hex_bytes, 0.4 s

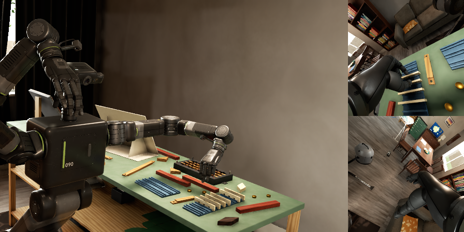R -285 209 1089, 0 100 0, 73 0 -68, 96, tips 15 -12 123, 21 106 124, 4 106 125, -13 107 122, -28 104 102. L 183 601 1681, -5 100 -7, 57 8 82, 8, tips 15 -31 124, 15 -63 126, 6 -43 75, -10 -40 66, -21 -39 60. Base. Camera 1572, 1 19 98, 100 -7 0

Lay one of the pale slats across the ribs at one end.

7F880E8068087FE8000008008008008008008008008008008008008008008008006616199787DB833A0FEBD800800800800800800800800800800800800800800800800800800
